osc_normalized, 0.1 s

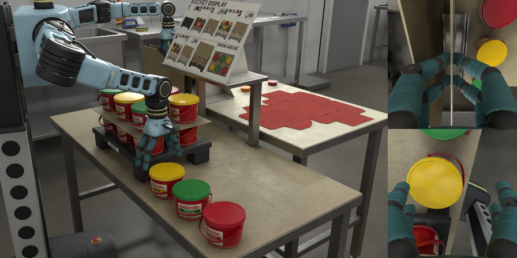R 330 -378 139, -1 0 -100, -90 -44 0, 112, tips 19 -66 131, 19 66 131, -19 66 131, -19 -66 131. L 577 410 278, 0 -1 -100, -96 -29 0, 0, tips 19 5 130, 19 -6 130, -19 -6 131, -19 6 130. Base. Camera 86 -1473 675, 29 88 -37, 95 -31 -1

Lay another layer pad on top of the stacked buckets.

[0.000, 0.000, 0.000, 0.000, 0.000, 0.000, -1.00, 0.000, 0.000, 0.000, 0.000, 0.000, 0.000, 0.000, 0.000, 0.000, 0.000, 0.000, 0.000, 0.000, -0.002, 0.050, 0.000, 0.000, 0.000, 1.00, 0.000, 0.000, 0.000, 0.000, 0.000, 0.000, 0.000, 0.000, 0.000, 0.000, 0.000, 0.000, 0.000, 0.000, 0.000]
